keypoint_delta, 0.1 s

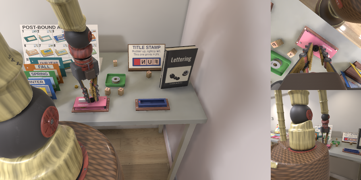R -182 514 533, 0 100 1, -77 0 -64, 20. Base. Camera 567, 1 66 75, 100 -2 0

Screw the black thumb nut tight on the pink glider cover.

R499500500513501507487501492 B500500500
